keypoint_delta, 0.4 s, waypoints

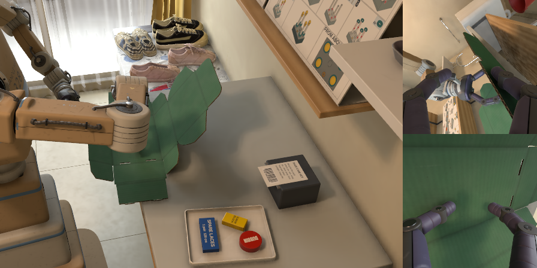R -172 994 1157, 0 89 46, -13 -45 88, 47, tips 0 -29 144, 0 34 147. L -335 971 1187, 50 8 -86, 46 82 34, 57, tips 0 39 146, 0 -35 147. Base. Camera 1873, 2 65 76, 100 -2 0

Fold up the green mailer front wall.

R499507500501506490498491515t500485503i500500500 L545447503491523508503536500t500494500i500501500 B500500500
